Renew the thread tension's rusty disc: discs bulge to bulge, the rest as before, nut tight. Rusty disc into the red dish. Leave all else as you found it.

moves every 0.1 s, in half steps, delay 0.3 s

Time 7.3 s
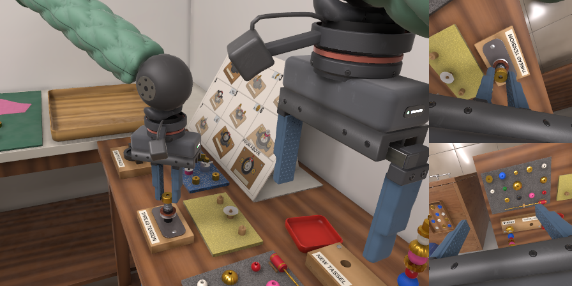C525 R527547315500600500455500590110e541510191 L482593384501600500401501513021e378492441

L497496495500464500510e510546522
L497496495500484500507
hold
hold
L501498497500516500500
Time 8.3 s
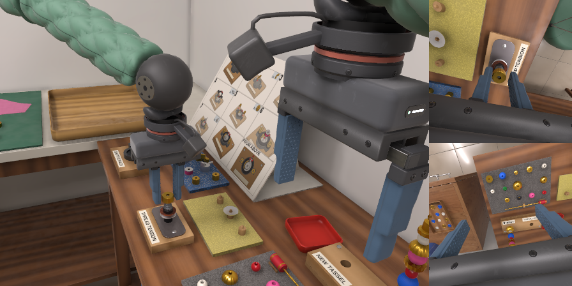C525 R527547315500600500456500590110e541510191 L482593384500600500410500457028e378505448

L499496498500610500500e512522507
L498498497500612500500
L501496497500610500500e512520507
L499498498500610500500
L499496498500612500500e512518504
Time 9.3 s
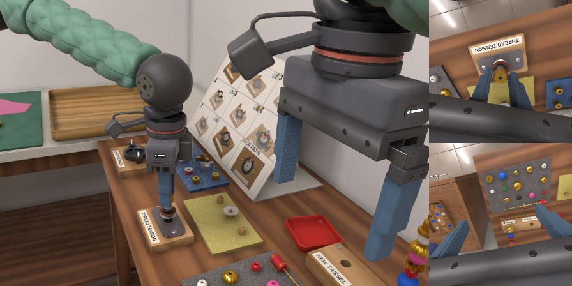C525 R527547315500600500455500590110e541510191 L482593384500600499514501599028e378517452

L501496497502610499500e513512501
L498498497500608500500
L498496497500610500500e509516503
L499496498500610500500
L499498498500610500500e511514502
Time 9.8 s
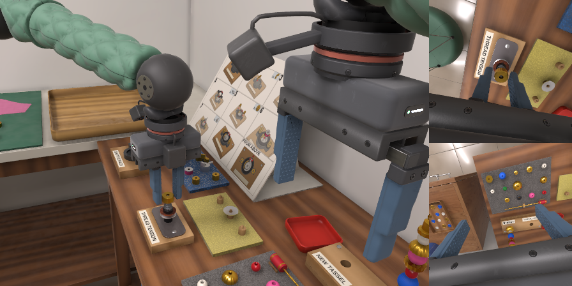C525 R527547315500600500455500590110e541510191 L482593384500600500591500541028e378522454

L501498497500610500500
L500496496502610499500e514518503
L498498497502608499500e511516502
L499496498500608500500
L499498498500610500500e511516502
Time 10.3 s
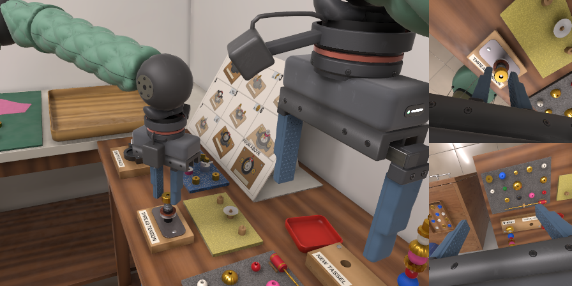C525 R527547315500600500456500590110e541510191 L482593384500600500588500452028e379526455

L499498498500600500484
L499496498500562500500
L499496498500520500500
hold
L500496496500490500500
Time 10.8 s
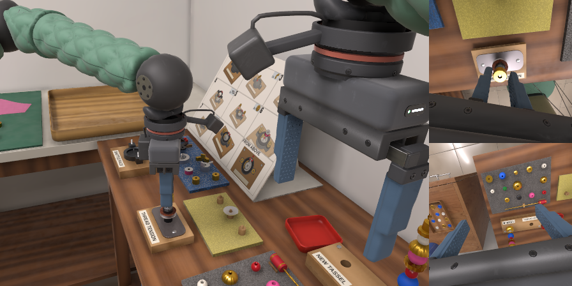C525 R527547315500600500455500590110e541510191 L482593384500600500498500400027e379529456

L500496496500450500500e508490497
L500496496500410500500
L500496496500392500500e508490497
L500496496500390500500e507484496
L498496497500390500500
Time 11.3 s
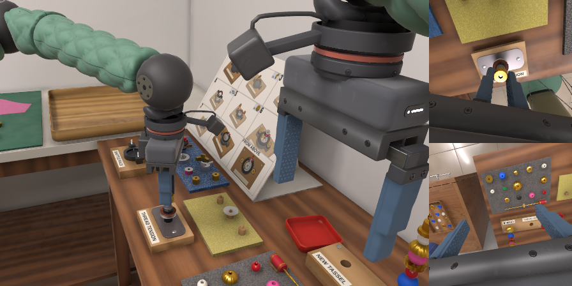C525 R527547315500600500455500590110e541510191 L482593384500600500504500400021e379529456

L498496497500390500500e505488497
L498496497500388500500
L498496497500388500500e508484495
L498496497500390500500
L498496497500392500500e508486495
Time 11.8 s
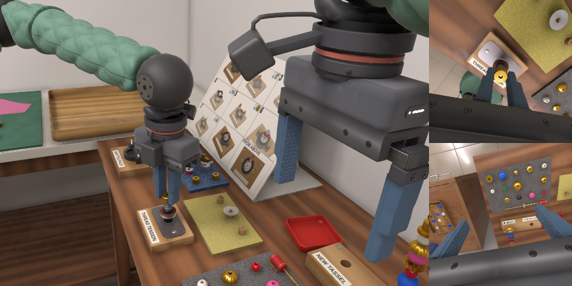C525 R527547315500600500456500590110e541510191 L482593384500600500581500441021e379525455

L496496498500390500500
L496496498500390500500e508486495
L496496498500388500500
L495496496500390500500e510482493
L495496496500390500500
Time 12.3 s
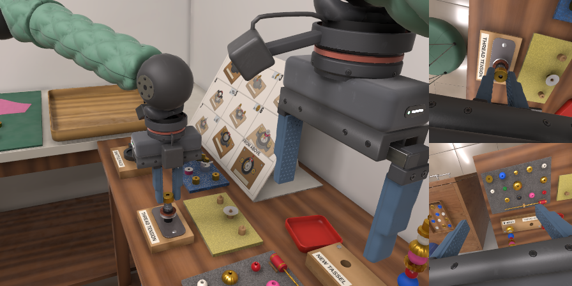C525 R527547315500600500456500590110e541510191 L482593384500600500588500547021e378521454

L495496496498388501500e509480492
L495496496498390501500
L495496496499390503500e512482492
L494496494499390503500
L494496494498392501500e511480491
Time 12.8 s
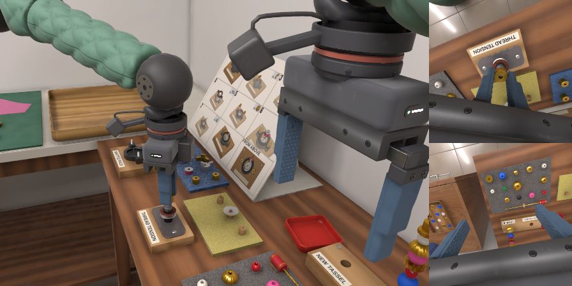C525 R527547315500600500456500590110e541510191 L483593384501600500506500600021e378517452

L496496493498388501500e510474489
L497496495500390500500e512478490
L497496495500390500500
L497496495498386501500e512478490
L497496495498386501500
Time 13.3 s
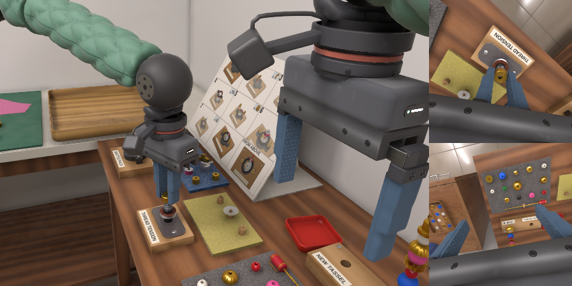C525 R527547315500600500455500590110e541510191 L482593384500600500418500557021e378511450

L497496495500390500500e513474487
L497496495500430500500
L497496495500472500500
hold
hold
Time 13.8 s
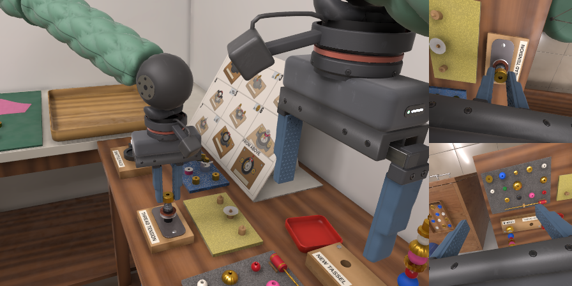C525 R527547315500600500456500590110e541510191 L482593384500600500409500459021e378505447

L499496498500500500500
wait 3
L498496497500500500510
L498496497500500500507
hold
hold
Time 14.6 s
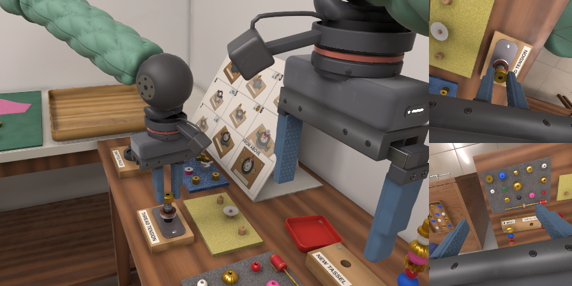C525 R527547315500600500456500590110e541510191 L482593384500600500415500447021e378504447

L499498498500502500500
L499498498500532500500
L498496497500572500500e512520507
L498496497500598500500
L498496497500608500500e513524508
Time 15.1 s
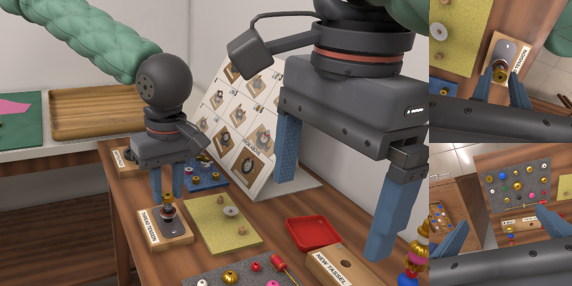C525 R527547315500600500455500590110e541510191 L482593384500600500414500450028e378504447

L499498498501610502500
L501498497500610500500e514524507
L501498497500608500500
L498496497500612500500e510522508
L498496497500610500500
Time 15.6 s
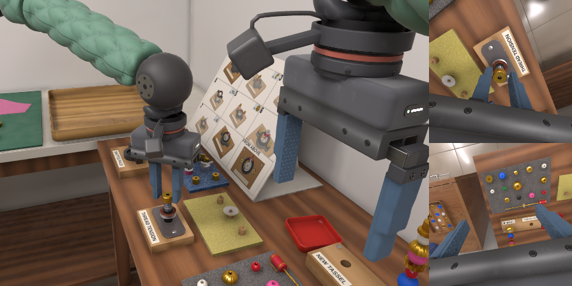C525 R527547315500600500456500590110e541510191 L482593384500600500408500539028e378509450

L499498498500610500500e512520507
L499498498500608500500
L499496498502612499500e512518504
L498496497502610499500
L500496496500610500500e512518504
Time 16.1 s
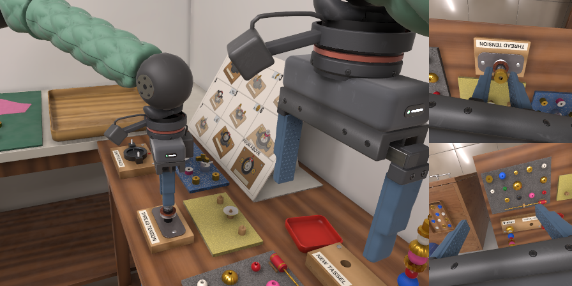C525 R527547315500600500455500590110e541510191 L482593384500600500484500599028e378515452

L499498498500610500500
L499498498500608500500e511514502
L499498498500608500500
L501496497502608499500
L499496498502610499500e511514502
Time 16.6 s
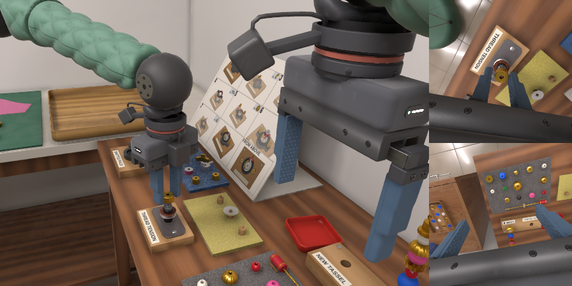C525 R527547315500600500456500590110e541510191 L482593384500600500577500564028e378520454

L498498497500610500500
L500496496500608500500
L501498497500608500500e514518503
L499498498500608500500
L499496498502608499500e508510502
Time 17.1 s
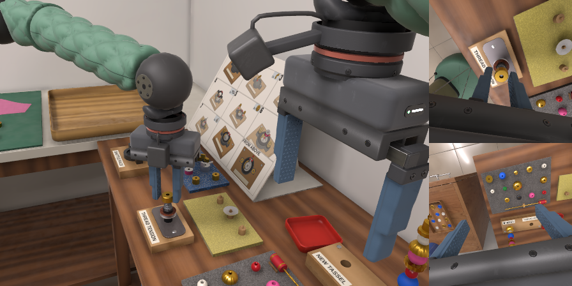C525 R527547315500600500455500590110e541510191 L482593384500600500598500478028e378524455

L499496498502610499500
L500496496500610500500e511512502
L498498497500596500485
L499496498500558500500
hold
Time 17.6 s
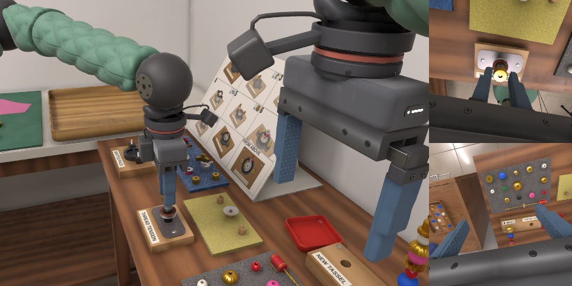C525 R527547315500600500455500590110e541510191 L482593384500600500524500403028e379528456

L498498494500502500500
L498498494500486500500
L497498495500446500500e508494497
L497496495500408500500
L498496497500392500500e505486497
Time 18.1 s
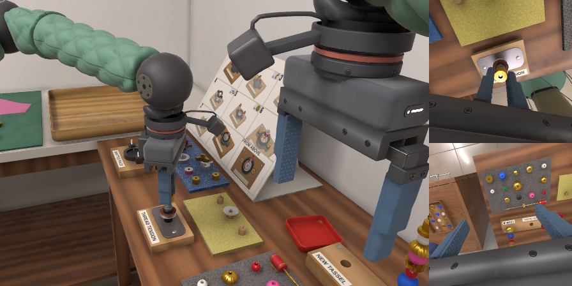C525 R527547315500600500455500590110e541510191 L482593384500600500490500401021e379530456

L498496497498388501500
L498496497500386500500e508484495
L498496497500388500500
L498496497500388500500e509488496
L498496497500388500500
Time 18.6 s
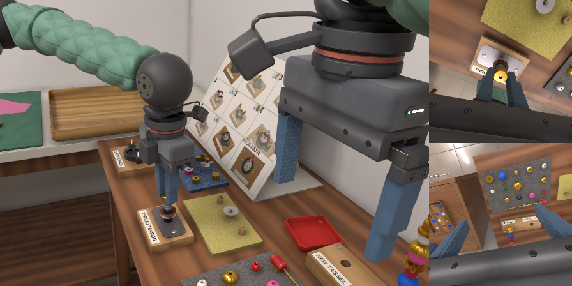C525 R527547315500600500456500590110e541510191 L482593384500600500568500427021e379527455

L498496497500386500500e508484495
L498496497500386500500
L498496497500388500500e508484495
L496496498498388501500
L495496496498390501500e508484495
